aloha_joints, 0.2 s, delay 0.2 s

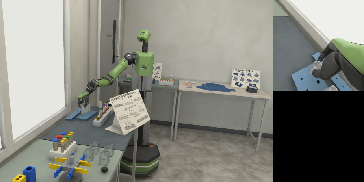R joints 40 36 54 -72 60, 603 -568 115, 14 4 -99, 26 -97 0, 9, tips 15 30 124, 16 63 125, 6 44 64, -10 42 56. Torso joints 785. Base. Camera 2620 -275 803, -96 8 -25, 7 100 6
[0.706, 0.620, 0.942, -1.253, 1.045, 0.09, 0.015, 0.030, 0.124, 0.016, 0.063, 0.125, 0.006, 0.044, 0.064, -0.010, 0.042, 0.056, 0.785, 0.000, 0.000, 0.000]

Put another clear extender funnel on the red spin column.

[0.706, 0.558, 1.198, -1.460, 0.960, 0.00, 0.016, 0.039, 0.121, 0.017, 0.054, 0.122, 0.006, 0.045, 0.063, -0.010, 0.043, 0.056, 0.785, 0.000, 0.000, 0.000]
